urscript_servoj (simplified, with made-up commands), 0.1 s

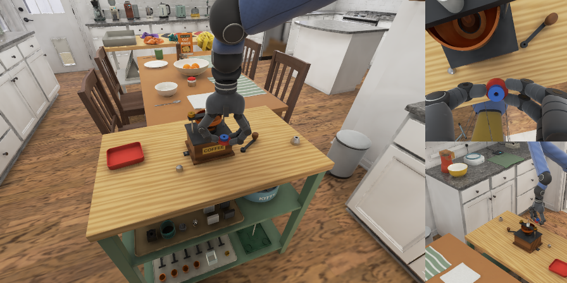R joints 135 23 -124 119 -58 29 -87, 643 -66 131, 0 0 -100, -4 -100 0, 30, tips 0 -28 158, 15 25 160, -15 25 160. Torso joints 497. Base. Head -3 38. Camera 142 -8 525, 79 -3 -62, -4 -100 0
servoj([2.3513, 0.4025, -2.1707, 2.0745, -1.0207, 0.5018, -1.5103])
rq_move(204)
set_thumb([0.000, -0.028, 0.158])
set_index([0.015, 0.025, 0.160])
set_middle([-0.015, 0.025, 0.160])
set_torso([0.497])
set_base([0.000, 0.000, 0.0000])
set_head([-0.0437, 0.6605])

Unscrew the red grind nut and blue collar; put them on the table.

servoj([2.2866, 0.4139, -2.1807, 2.1243, -1.0025, 0.4082, -1.3649])
rq_move(229)
set_thumb([0.000, -0.012, 0.151])
set_index([0.015, 0.010, 0.153])
set_middle([-0.015, 0.010, 0.153])
set_base([0.000, 0.000, -0.0002])
set_head([-0.0412, 0.6607])
